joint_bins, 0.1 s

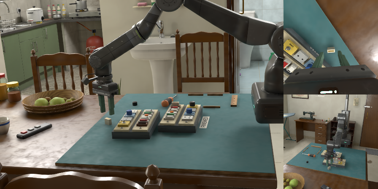R joints -1 73 46 0 61 -53, 750 -51 72, 0 0 -100, 81 -58 0, 47. Torso joints 526. Base. Camera 270 1503 573, 20 -94 -26, -98 -19 -7

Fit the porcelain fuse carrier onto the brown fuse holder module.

128 129 128 129 127 128 108 128 128 128 128
